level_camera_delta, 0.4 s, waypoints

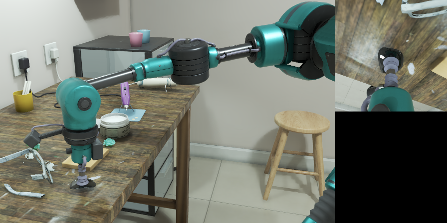R -179 392 642, -4 100 -3, -46 0 89, 0. Camera 406, 0 34 94, 100 0 0

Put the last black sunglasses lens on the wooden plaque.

R481466573501539497500
